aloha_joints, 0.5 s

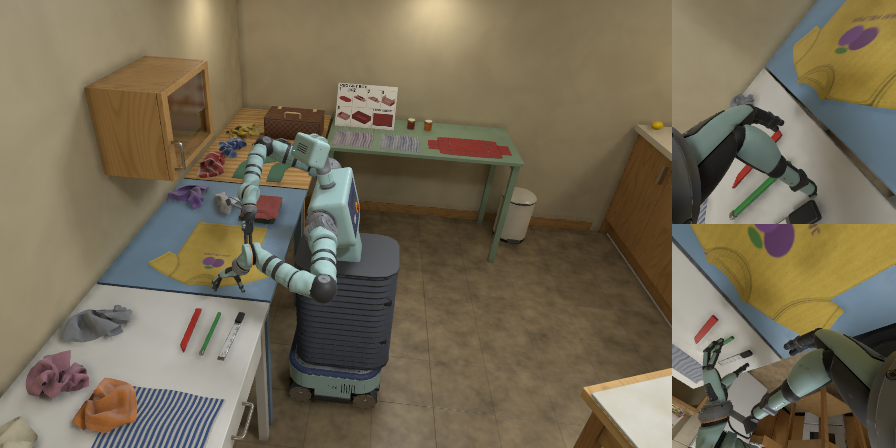R joints 123 31 -93 106 -59 24 -24, 375 215 173, -17 98 -5, -10 -7 -99, 81, tips 13 -10 103, 18 89 104, 3 90 105. L joints -31 80 46 135 90 -73 55, 387 406 82, -1 0 -100, -100 0 1, 81, tips 13 10 103, 18 -89 104, 3 -89 105. Torso joints 149. Base. Camera -90 1699 1227, 7 -84 -54, -99 -11 5
[-0.536, 1.402, 0.800, 2.360, 1.571, -1.278, 0.967, 1.00, 0.013, 0.010, 0.103, 0.018, -0.089, 0.104, 0.003, -0.089, 0.105, 2.141, 0.548, -1.631, 1.845, -1.027, 0.423, -0.419, 1.00, 0.013, -0.010, 0.103, 0.018, 0.089, 0.104, 0.003, 0.090, 0.105, 0.149, 0.000, 0.000, 0.000]

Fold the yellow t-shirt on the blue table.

[-0.536, 1.401, 0.799, 2.360, 1.571, -1.278, 0.966, 1.00, 0.013, 0.010, 0.103, 0.018, -0.089, 0.104, 0.003, -0.089, 0.105, 1.936, 0.676, -1.455, 1.872, -0.144, -0.340, 0.482, 1.00, 0.013, -0.010, 0.103, 0.018, 0.089, 0.104, 0.003, 0.090, 0.105, 0.149, 0.000, 0.000, 0.000]
